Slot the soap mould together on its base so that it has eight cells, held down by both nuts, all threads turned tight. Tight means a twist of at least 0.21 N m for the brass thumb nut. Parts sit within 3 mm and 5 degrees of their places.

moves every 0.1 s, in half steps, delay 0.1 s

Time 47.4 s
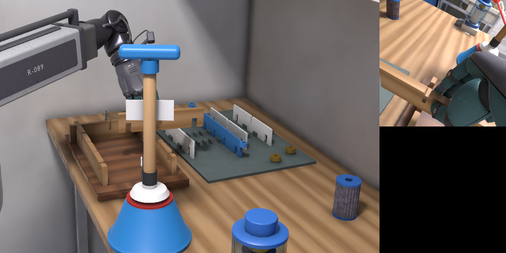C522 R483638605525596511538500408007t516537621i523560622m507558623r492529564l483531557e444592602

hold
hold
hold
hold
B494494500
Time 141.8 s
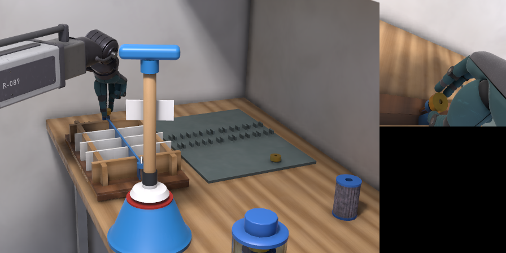C522 R450653649501600499497501600030t514524622i524569623m506570623r492528571l483531563e441601600

R504498499500392502500t501505500i500497500r499503505
R504498499499428504500t500505500m500496500
Rt500499500i500497500m500496500
Rm500496500
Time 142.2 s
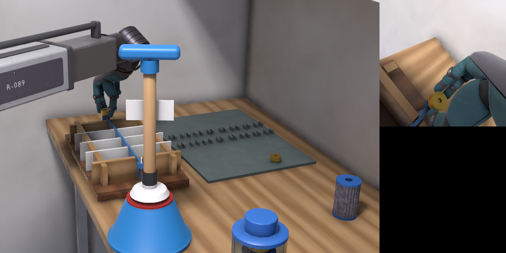C522 R450652650501600500434501575024t515527622i524566623m506566623r491531578l482532570e456601610

Ri500497500m500496500
R502498500500506500500i500496500m500501500
R502500498500544500500t500502500i499500500m500499500
R502500498500588500500t501510497i499498499m500496498r500500498l500500499
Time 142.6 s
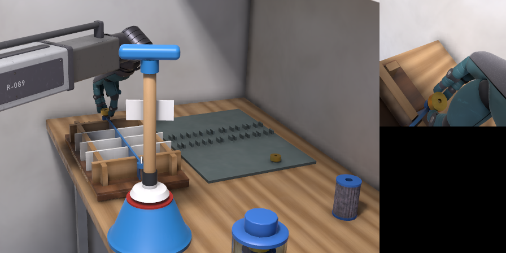C522 R450652650500600500435501576024t515525622i524564623m506564623r491531579l482532570e455601609

R500500498502610500500t501516495i499494498m500492497r500499496l501499496
R502498498502614498500t502520493i499490497m499489496
R502498498502616498500r500499496l502499496
R500496500502616498500t504518494r500499496l502500496
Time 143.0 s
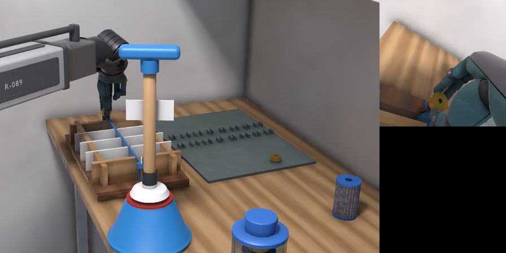C522 R450653649499600499506501600019t513529621i524564622m506562622r491531575l483531566e437601600

R500496500502616498500m500492497r500499496l501500496
R500496502502616498500t505518494r500499496l501499496
R502496502500616498500r500499496l500499496
R502496502500614498500t506518494i498491498r500499496l500500496
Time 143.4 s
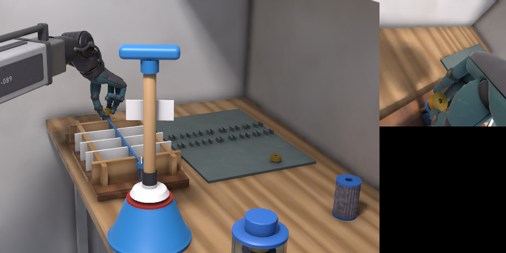C522 R450653649499600500570501571019t513529621i524563622m506562623r491530572l484531562e424601603

R502496502501614496500r500499496
R502496502500616498500t507519494r500499496
R501496504500616498500r500500496l500500499
R501496504500608500500t505514495i499493498m500494497
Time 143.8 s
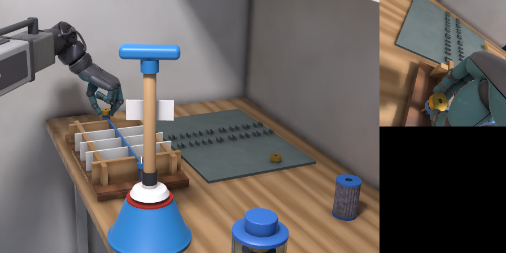C522 R450653649499600501600501498019t513529621i523563623m506562623r492528568l483531558e415601621

R503496505498568500500t502505499i500498500m500498499r500500501
R503496505498518500500t500499500i500499500m500499500l500500501
R504496503498460500500i500501500m500499500
R504498503500416500500t501499500m500500499
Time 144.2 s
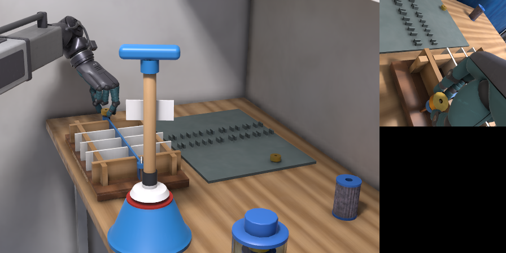C522 R450653649500600500587500452021t512529621i524565623m506564623r492528567l483531557e417601634

R502498500500392500500t501499500i500501500m500500499
R500498498500386500500t501497500i500503500m500502499
R500500498500386500500t500496499m500502499
R502500498500386500500t500496500i500503500
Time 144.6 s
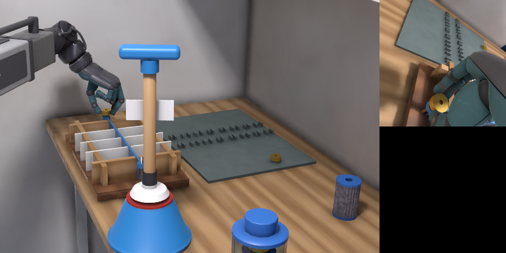C522 R450653650500600500598500518025t513526622i524566623m506566623r492528568l483531558e416601617

R502500498500386500500t500499500m500503500r500501503l500500502
R502500498502386502500t501501501i500502500m500503501r500502505l499501505
R502500498502386502500t502502501r500502507l499501507
R502498498502386502500r500502507l499501507
